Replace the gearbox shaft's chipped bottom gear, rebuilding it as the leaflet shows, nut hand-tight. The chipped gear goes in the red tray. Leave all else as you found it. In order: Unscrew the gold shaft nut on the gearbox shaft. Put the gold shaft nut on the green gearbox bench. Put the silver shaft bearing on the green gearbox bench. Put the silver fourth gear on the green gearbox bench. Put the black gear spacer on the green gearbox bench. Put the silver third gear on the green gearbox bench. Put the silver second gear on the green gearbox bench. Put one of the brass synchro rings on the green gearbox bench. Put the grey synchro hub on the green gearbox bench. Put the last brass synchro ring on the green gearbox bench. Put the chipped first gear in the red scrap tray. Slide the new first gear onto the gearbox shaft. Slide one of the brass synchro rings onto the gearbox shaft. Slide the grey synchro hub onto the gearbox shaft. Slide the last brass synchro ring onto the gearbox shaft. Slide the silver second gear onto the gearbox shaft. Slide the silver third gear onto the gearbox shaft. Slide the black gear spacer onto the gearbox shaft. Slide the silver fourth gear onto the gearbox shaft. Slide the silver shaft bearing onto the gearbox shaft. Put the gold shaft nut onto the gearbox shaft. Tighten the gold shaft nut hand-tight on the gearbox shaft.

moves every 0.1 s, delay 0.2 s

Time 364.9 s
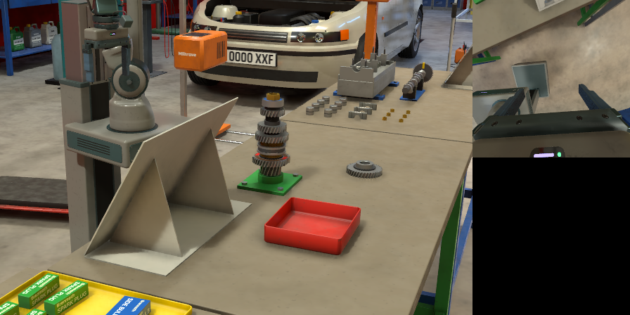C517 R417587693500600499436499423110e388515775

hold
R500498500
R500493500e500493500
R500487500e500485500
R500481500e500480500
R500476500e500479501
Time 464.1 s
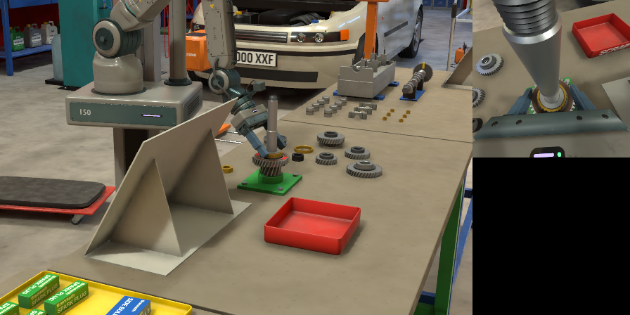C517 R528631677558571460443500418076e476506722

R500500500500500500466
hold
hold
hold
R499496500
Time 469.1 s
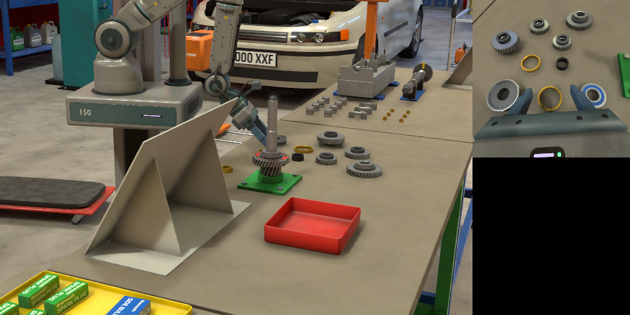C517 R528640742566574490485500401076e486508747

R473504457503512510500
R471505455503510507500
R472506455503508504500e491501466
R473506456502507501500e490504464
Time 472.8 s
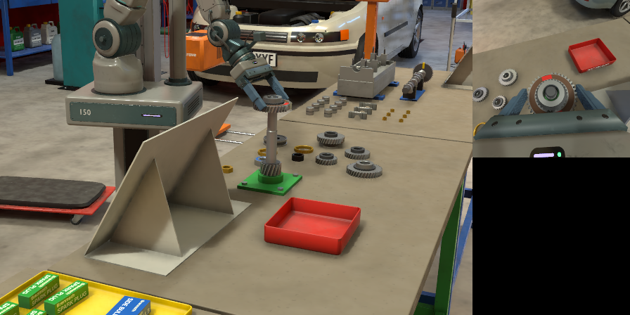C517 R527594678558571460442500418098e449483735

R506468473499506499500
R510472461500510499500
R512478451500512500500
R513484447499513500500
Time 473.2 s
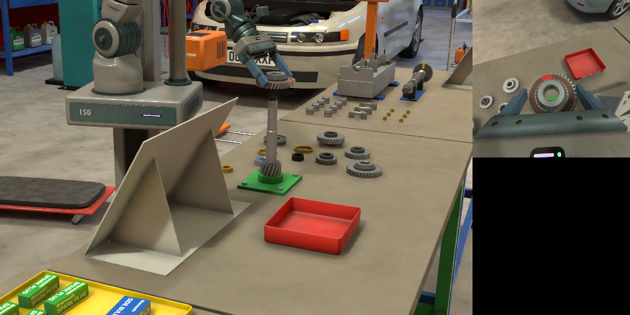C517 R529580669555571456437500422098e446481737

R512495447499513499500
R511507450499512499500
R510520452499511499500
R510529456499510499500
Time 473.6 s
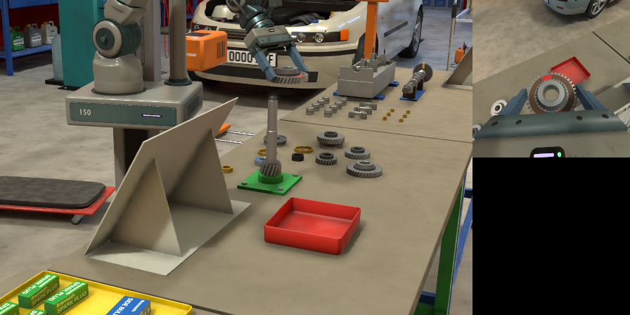C517 R534576650546571447425500434098e455486734

R508533458499510500500
R508534459500509500500
R509534459500509499500
R507534459499509499500
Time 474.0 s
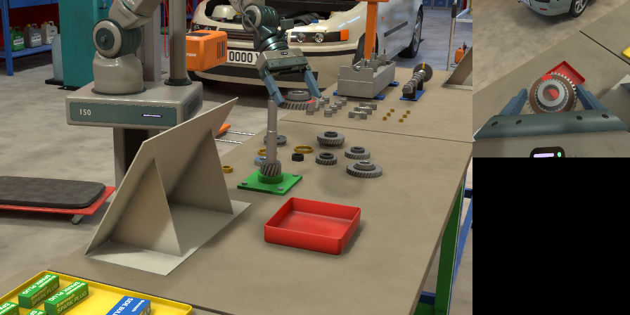C517 R539590627536571440414500448098e474504721

R508534459499509500500
R508534459499509500500
R507536462499508499500
R506539466499507499500
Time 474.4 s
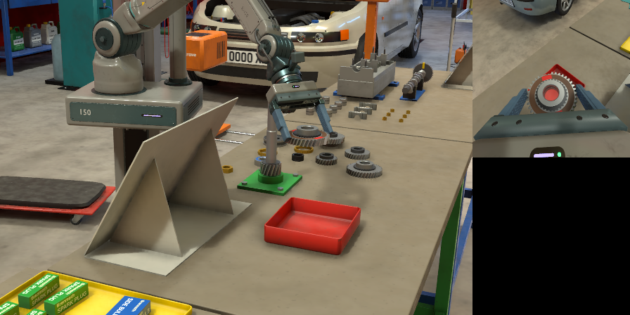C517 R543603611529571436409500459098e483520714

R504542475499506499500
R502545487
R499540495499501500500
R498528499
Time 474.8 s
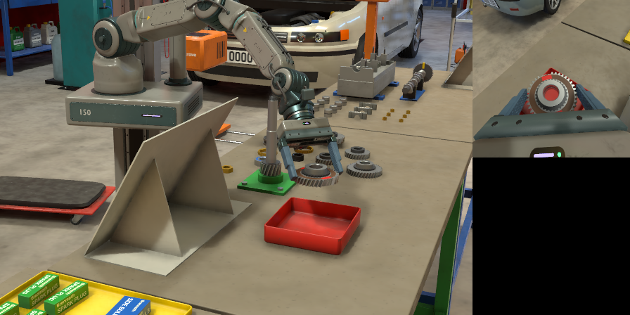C517 R546624596522571433405500469098e490550703

R498514501
R499504501
hold
hold
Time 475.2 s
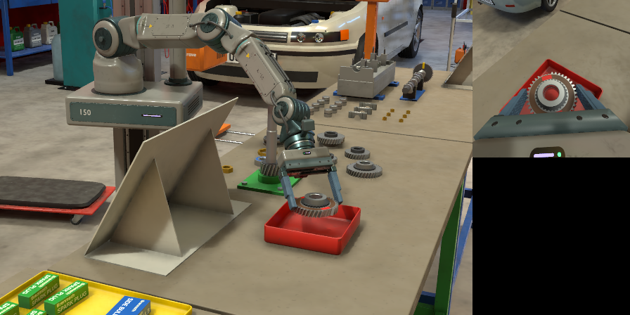C517 R546636595521571433405500470098e490557702

hold
hold
R499496501
R499495501
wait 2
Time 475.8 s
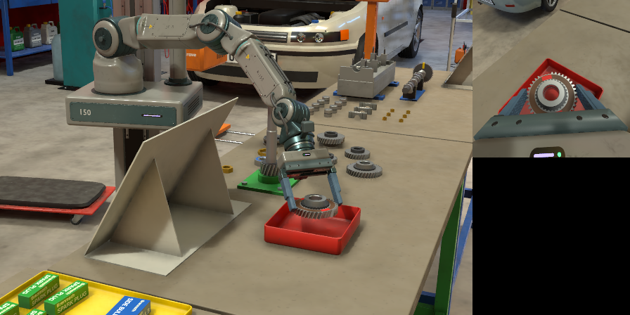C517 R546636595521571433405500470098e490557702

R499497501
hold
R499497501
R501500502499498499500
R503506502499497499500
R503515502500497500500
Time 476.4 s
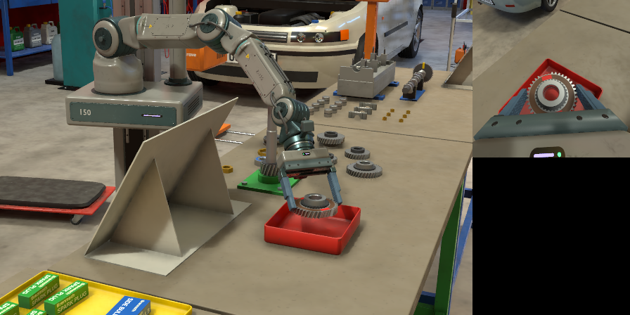C517 R546636595522571433405500469098e490557701

R502522501500497500500
R500521501
R500515501499499500500
R500509501
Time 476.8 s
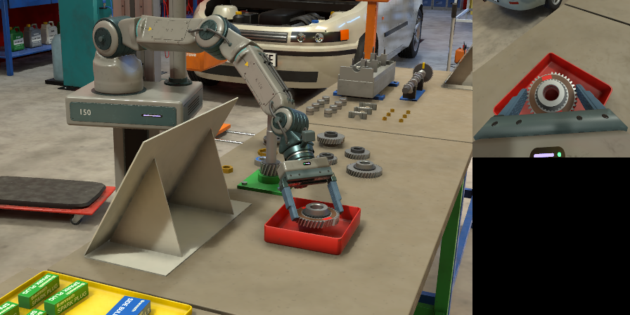C517 R547644595525571434406500465098e489563699

R499507501
hold
hold
R500502501500500499512
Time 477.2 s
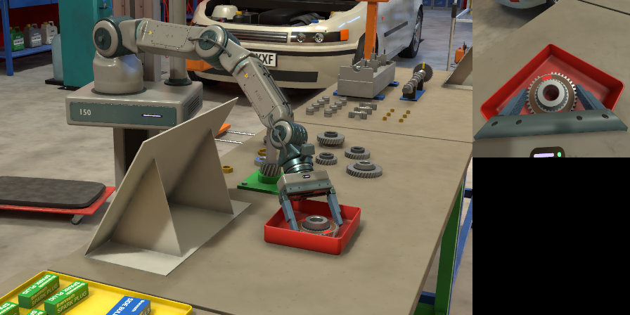C517 R548649595525570434407500464098e489567699

hold
hold
R499501500
R499499500
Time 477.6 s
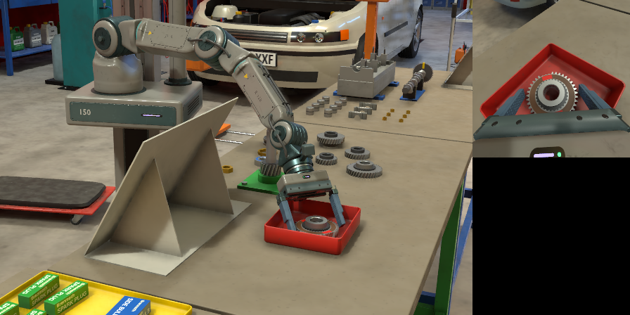C517 R548649596525570434407500464110e489567699

R499492502
R498482505
R497469509
R497458513
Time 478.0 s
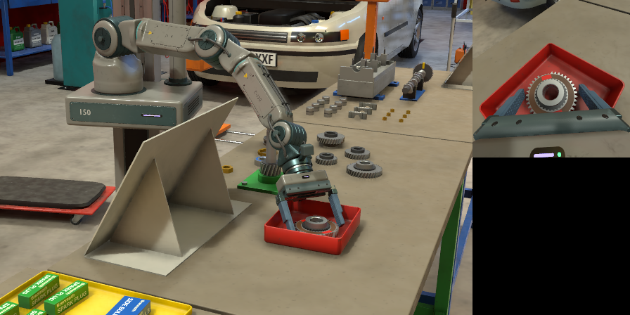C517 R547647596526570434407500464110e490563700

R501454521500498500500
R506456529500495501500
R512465538501492501500
R517474545501489500500
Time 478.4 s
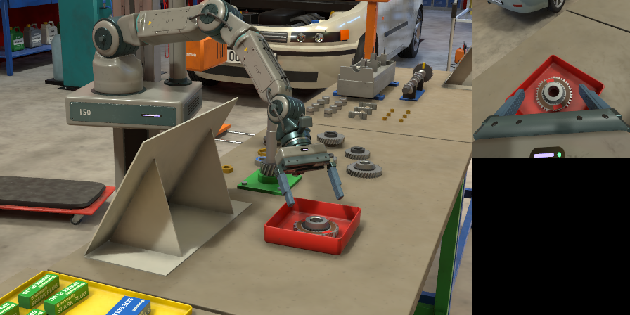C517 R547630603527570434407500462110e490542707

R521484549500488500500
R524491550500487500500
R526494551500487500500
R525494550500487500500
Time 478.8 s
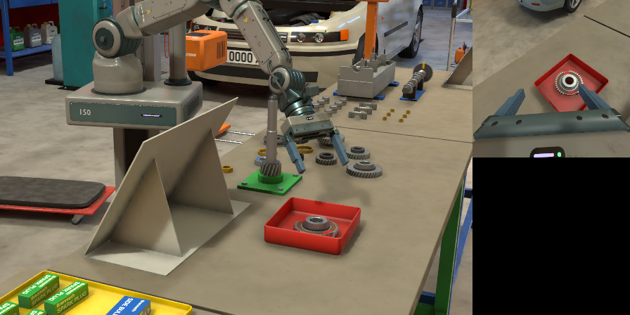C517 R555620623538570439415500447110e489527716

R526494552501486500500
R525495552501486500500
R525494551500487500500
R525494552500487500500
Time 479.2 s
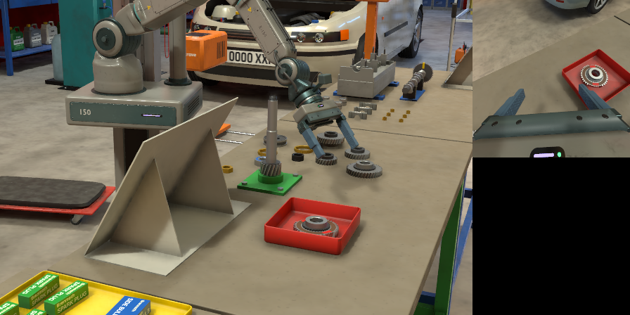C517 R565618642548570447426500433110e489522722

R525494552500486500500
R524495551500486500500
R524495551501486500500
R524495552501486500500
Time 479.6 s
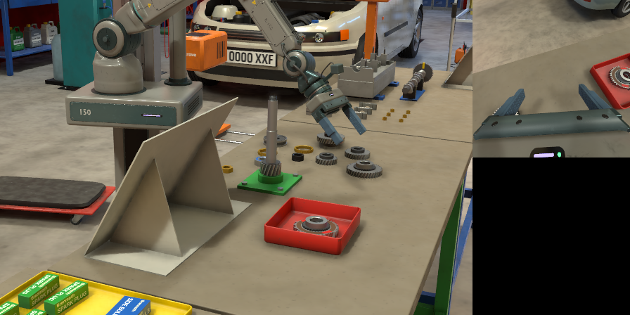C517 R578615667558570459443500418110e488516729

R524499551500487500500
R523506550500487500500
R520522543500489500500
R514536531500492500500
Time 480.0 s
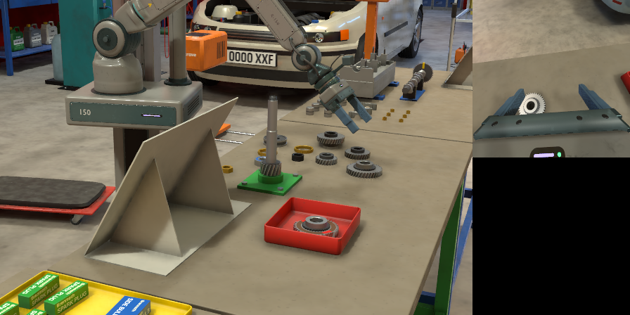C517 R589614690565570472460500408110e490516733

R509544519501495500500
R503545509
R500536502500499499500
R499524501
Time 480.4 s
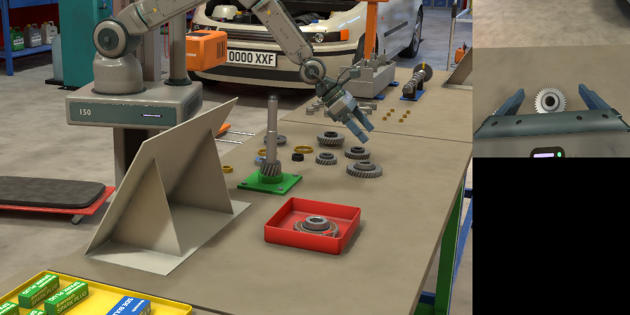C517 R594630702567571479470500404110e497528733

R499511500
hold
hold
R500493500
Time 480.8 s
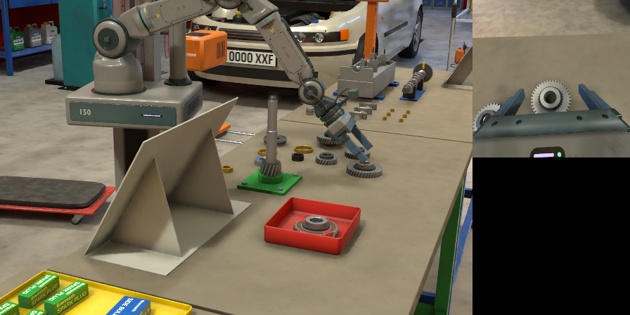C517 R594639702568570480471500404110e499533733

R500486500
R501478501
R502476503
R502495503500500501500
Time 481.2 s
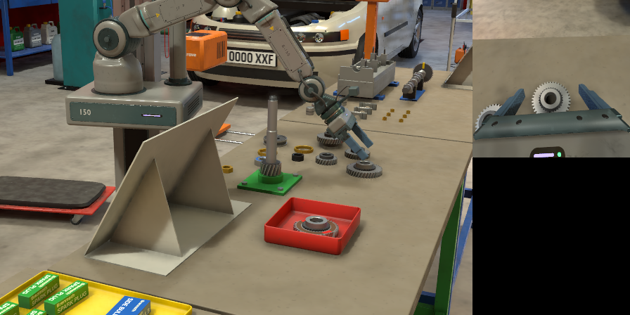C517 R594636702568570480471500404110e498531733

R501517502
R500530500
R500529500
R499528500
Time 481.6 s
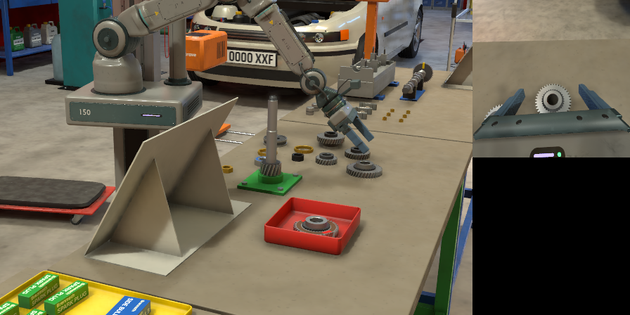C517 R595636703567571480471500404110e499532734

R499526500
R500520500e506516503
R500513500
R500506500
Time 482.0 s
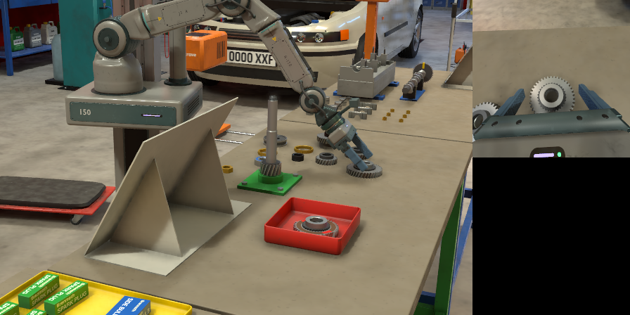C517 R595648703567571480471500404110e502541734

hold
hold
hold
R499500501500500500475
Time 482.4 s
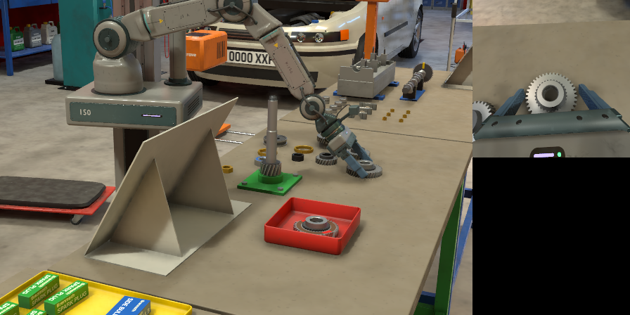C517 R595650703568571480471500404110e502542734

hold
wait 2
R500498500
R500492500
R499483500
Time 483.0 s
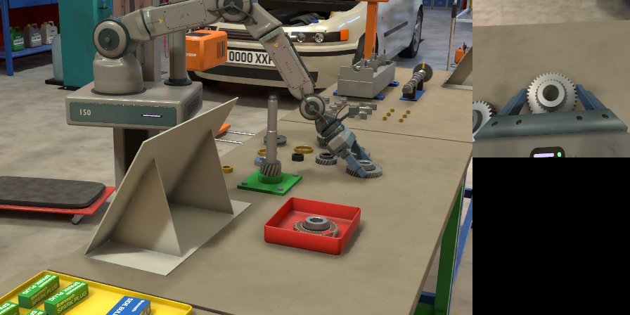C517 R595650703568571480471500404100e502542734

R498467499
R494456498500501499500
R485450494500502499500
R476452491500503499500
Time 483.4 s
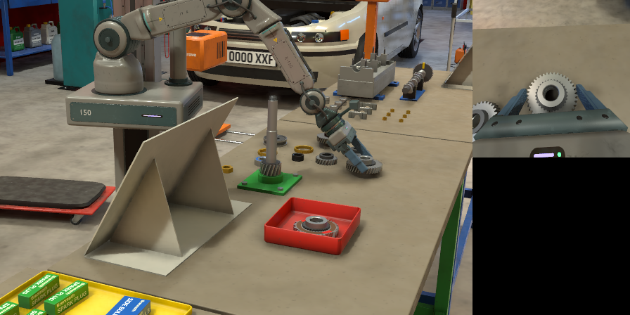C517 R594642703567571480471500404100e499533734

R469456488500504499500
R466459486499504499500
R465461486499504499500
R464461486500505500500
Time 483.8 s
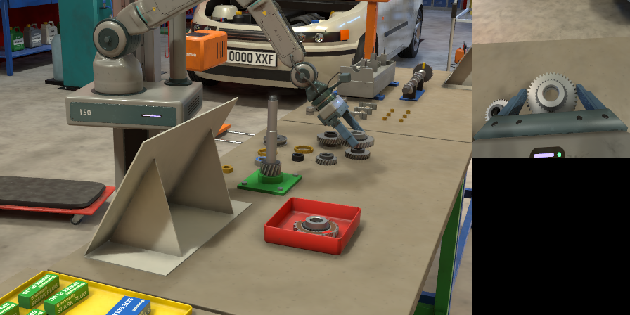C517 R584624699566571476466500406100e489515734

R464461485500505500500
R464460485500505499500
R464461486500504499500
R464461486499504499500
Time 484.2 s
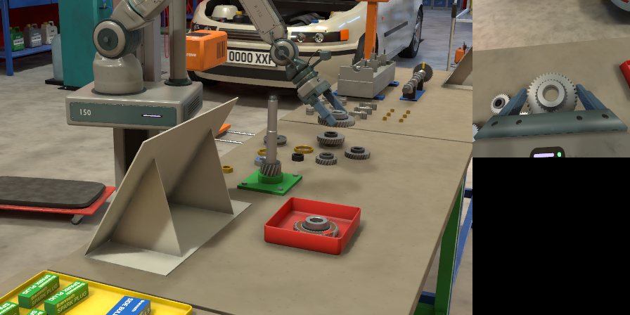C517 R570610693564571472461500408100e479503735

R464461486499505500500
R463462486500505500500
R461467485500505499500
R457475482499506499500
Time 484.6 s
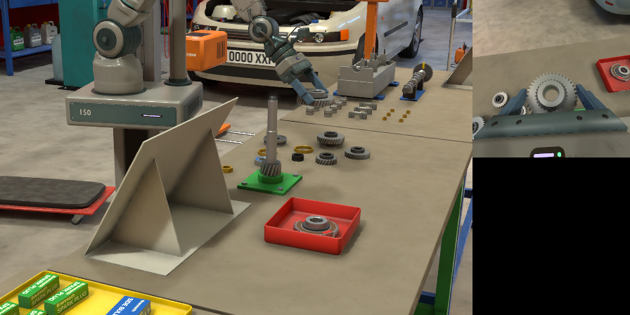C517 R553593687562571467454500411100e460488736

R457487483499507500500
R460498484500507500500
R469504488500505499500
R479504492500503499500
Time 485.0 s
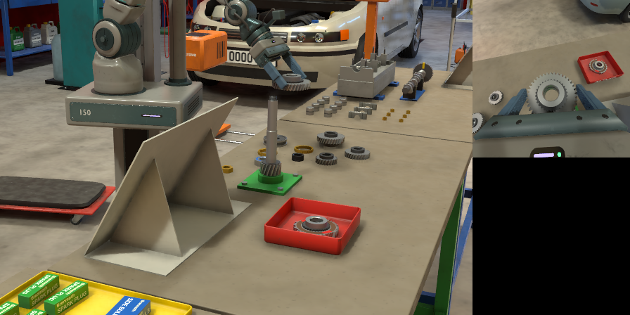C517 R535586680559571462446500416100e448482738

R490501497
hold
hold
hold
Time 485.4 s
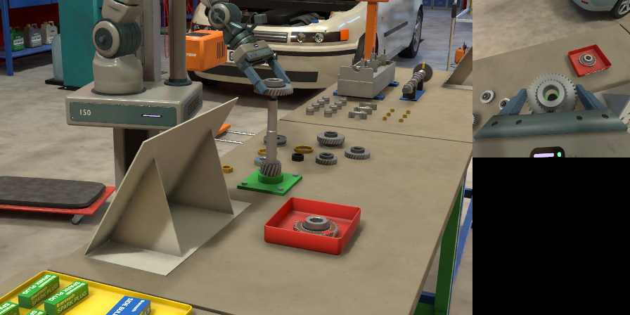C517 R528588677558571460443501418100e446481737

R498505501
R498514501
R498525501499500500500
R499533501e529515494
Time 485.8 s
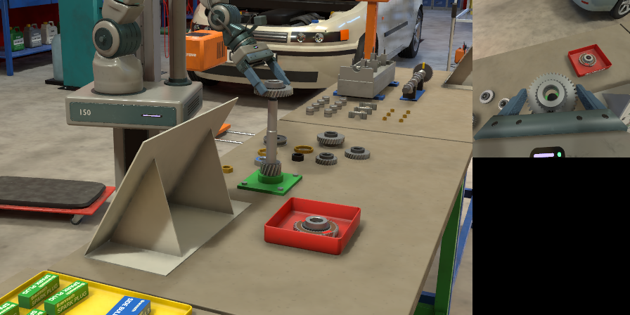C517 R527590677558571460443501418100e447482736

R498539501e533520492
R498540501e531522489
R498540500500501500500
R498540501
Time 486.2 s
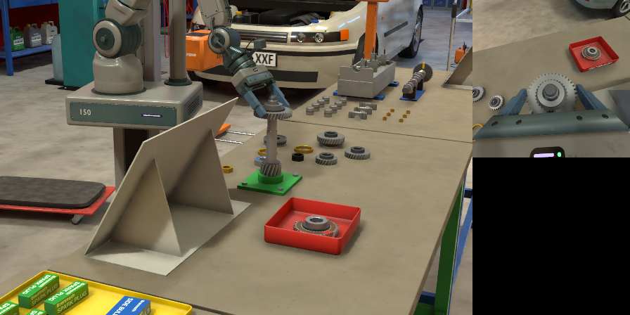C517 R528608678558571459443500418100e462491731

R499540502
R498540501
R498531501
R498521501
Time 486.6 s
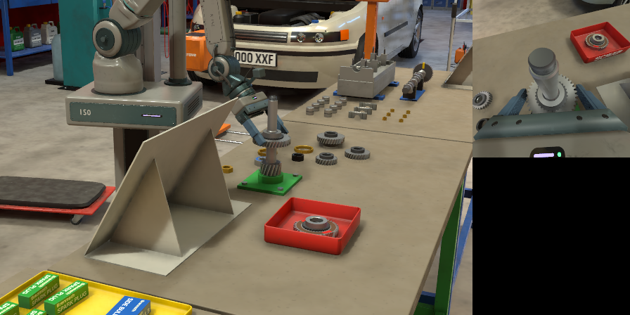C517 R528625678558571459442500418100e472500727

R498514501
R498510501
R498504501
hold
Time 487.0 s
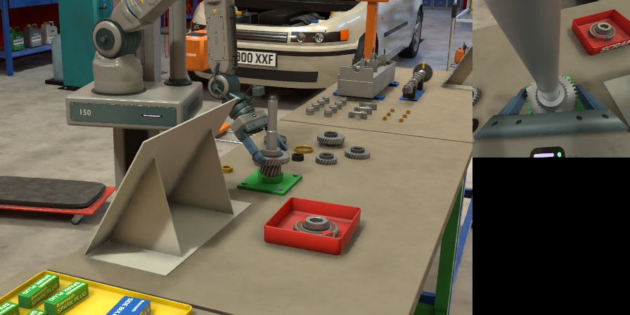C517 R528635677558571459442500418100e480510722

hold
R499501501500500500510
hold
hold
hold
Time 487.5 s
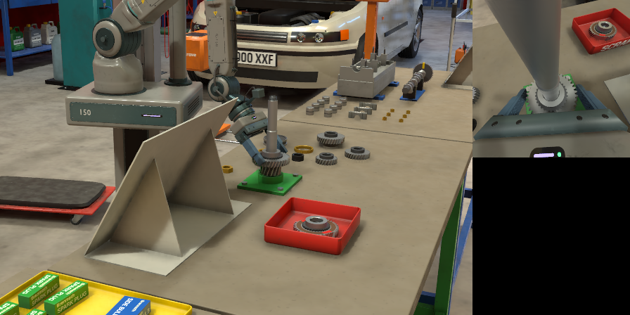C517 R528636678558571459442500418110e480510722

R496498502
R490495506
R480490514
R471485522
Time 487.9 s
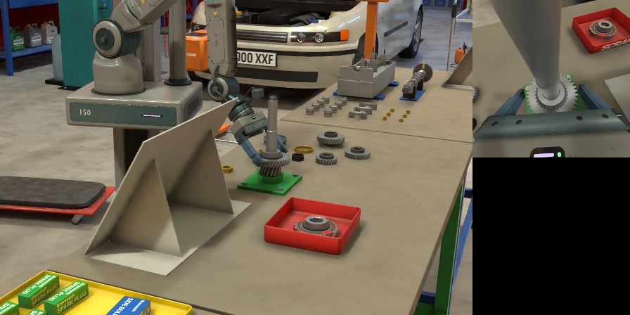C517 R527635678558571459442500418110e479509723

R468485532500498500497
R472489542500495500500e493485518
R485497549500491500492e502493520
R501506552500488500500
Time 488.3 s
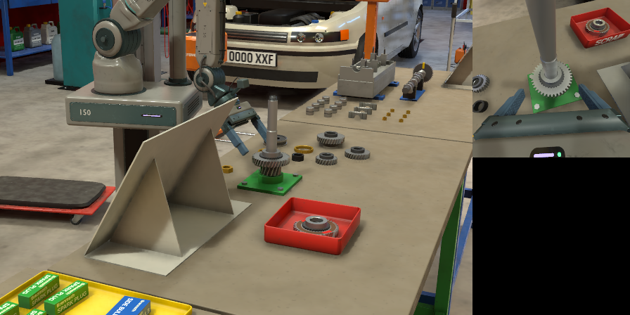C517 R515630690559571460444500417107e475501729

R512514552500487501493
R518517552500487501500
R521518552500486500493
R521518551500486500500e521518522
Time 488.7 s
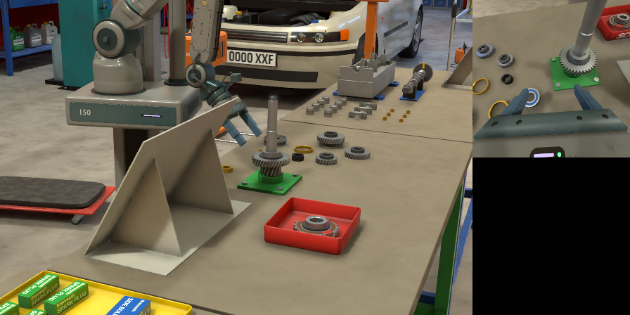C517 R516633712564571471459500409092e482505737

R520517549500486500494e519518523
R520516547501487500500e516517522
R516514540501489500497
R511510528500492500500
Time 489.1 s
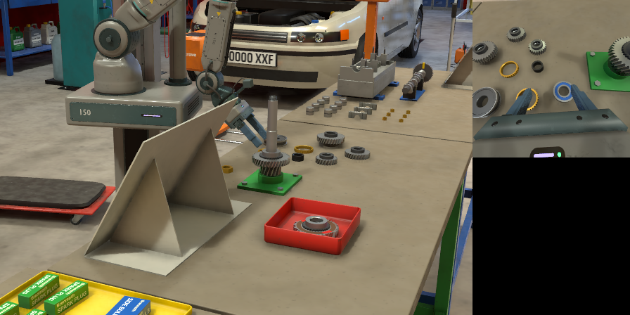C517 R525641734569571485479500402079e490512747

R506505516500495500500
R502502507
hold
hold
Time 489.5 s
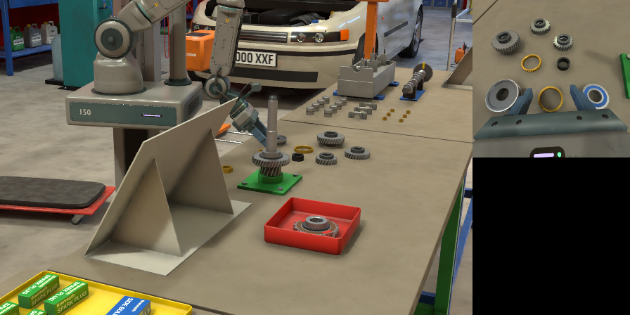C517 R530645745570571492489500401076e492515750

hold
hold
R500500499
hold
hold
R500500500
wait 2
R499507501500500499500
R499514501
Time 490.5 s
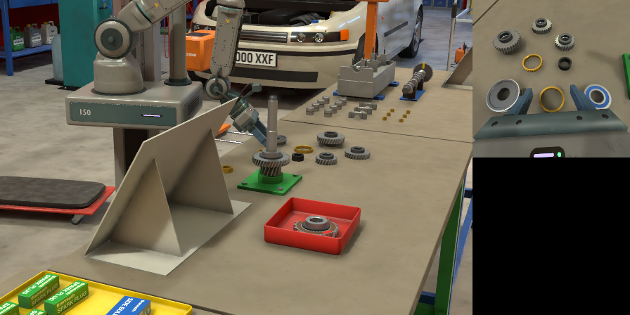C517 R530645745570571492489500401076e493515750

R499516501
R499512501
R499507501
hold
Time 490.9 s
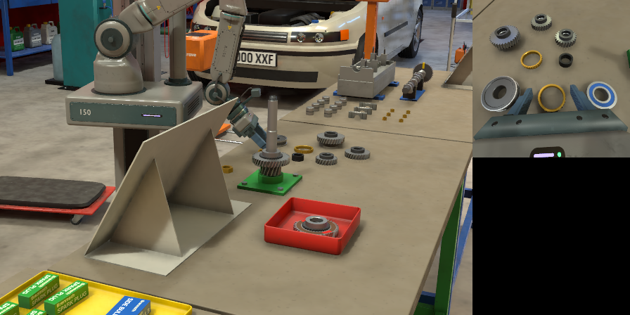C517 R530650745571570492489500401076e496522750

hold
hold
R499500500500500500467
hold
hold
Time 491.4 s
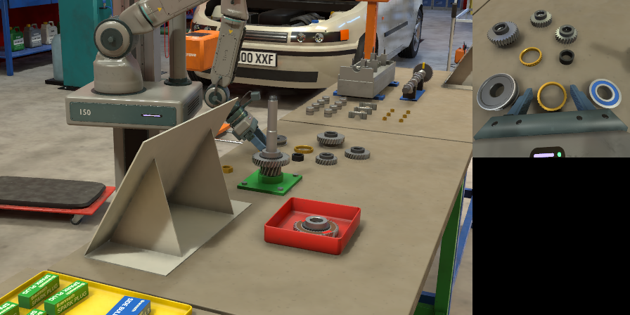C517 R530651745571570492489500401076e497523750

hold
R500495500
R500487500
R500475499
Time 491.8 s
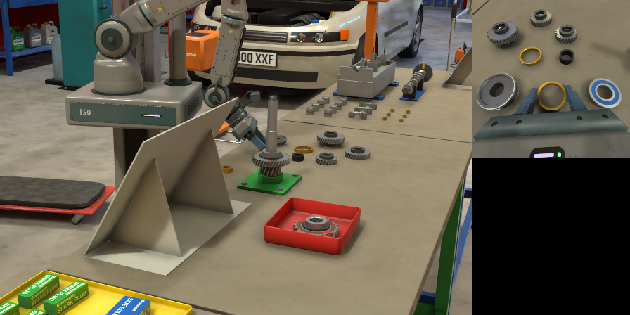C517 R530651745570571492489500401056e497522750

R500462499
R499453495500502500500
R497450489500504500500e458452504
R495451481500506500500
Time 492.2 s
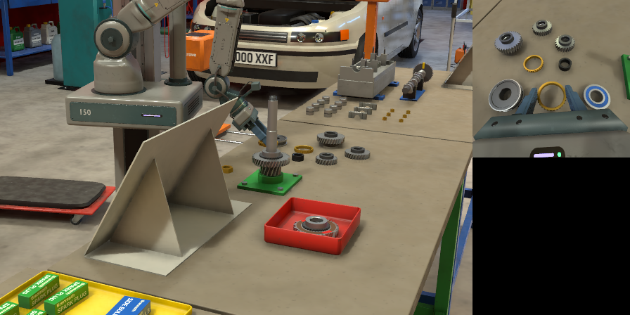C517 R530638745570571492489500401056e486507750

R494454473500509500500
R493459465500511500500
R491465458500512500500
R490468456500513500500
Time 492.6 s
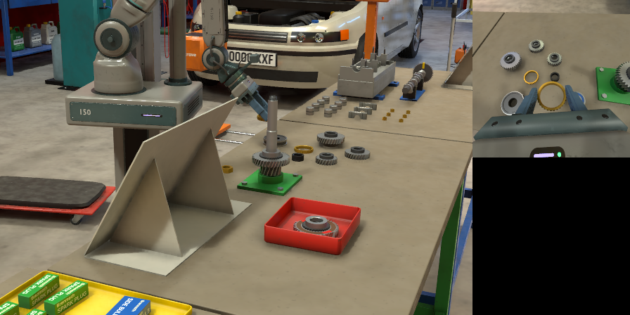C517 R527618735569571484478500402056e466489749

R490469455500513500500
R490468455500512500500
R489468455499512500500
R489469455499512500500
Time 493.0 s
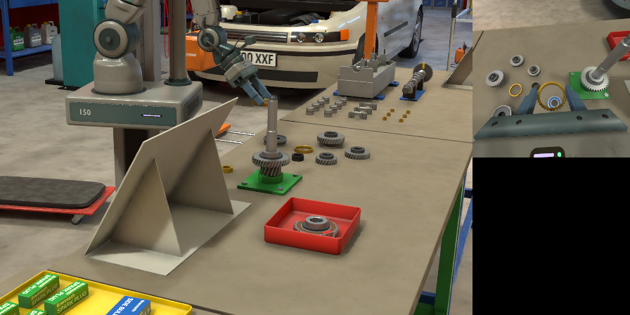C517 R523604716565571472460500408056e450481747

R490469455500512500500
R494471454500510500500
R500474455500508500500
R510482459500506500500
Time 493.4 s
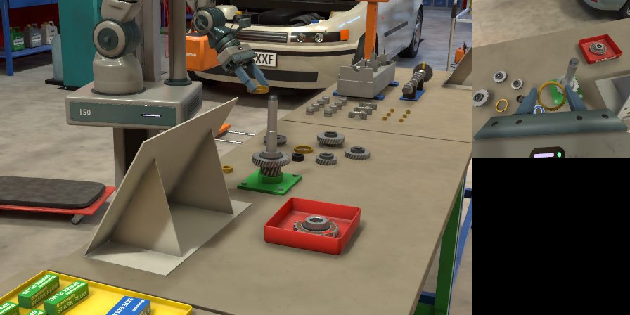C517 R518590696559571461445500417056e439477747

R523493466
R526507476
R519521487500499499500
R509532495
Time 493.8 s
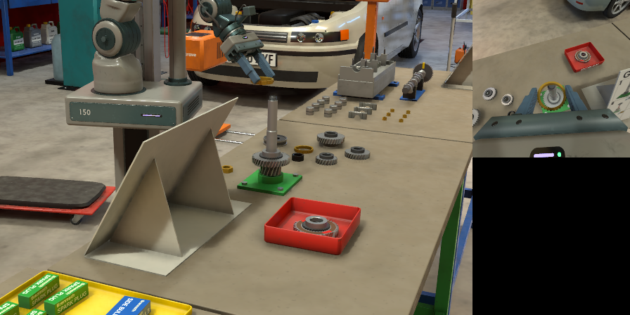C517 R522584681556571457439500421056e441478743

R503538499499498499500
R501544501e530520483
R499549501500498500500e534525481
R499551501
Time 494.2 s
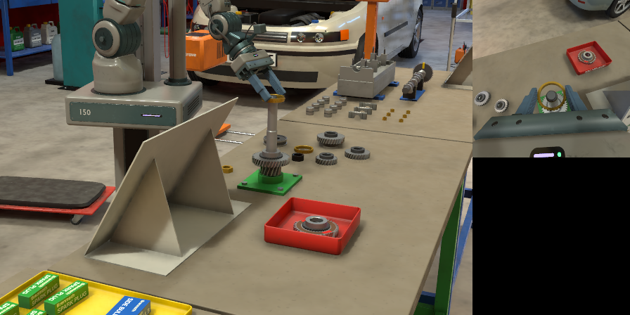C517 R528596677557570458441500420056e453485734

R499550500500499500500
R499542500
R499529500
R499516500
